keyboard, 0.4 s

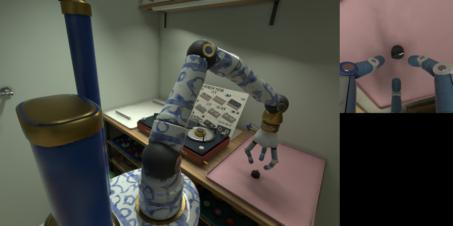R 391 442 579, 1 100 0, 99 -1 -14, 47, tips 0 -32 147, 27 16 147, -27 16 147. Base. Camera 527, 2 38 92, 100 -4 0

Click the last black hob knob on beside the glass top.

> f4 w1 x1
